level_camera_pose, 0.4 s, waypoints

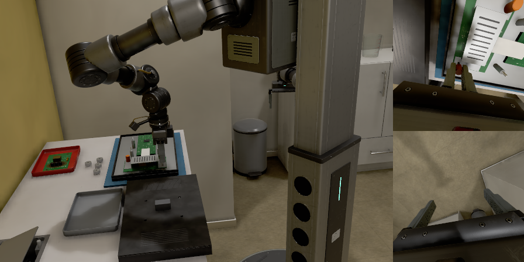R 385 620 1815, 0 100 0, -99 0 12, 110. L -155 582 1223, 0 100 0, -10 0 100, 14. Base. Camera 645, -2 37 93, 100 6 0
R596655704500600500401500512110 L461645556500600500490500600014 B500500500

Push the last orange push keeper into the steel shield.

L461648556500600500491500600000 B500500501
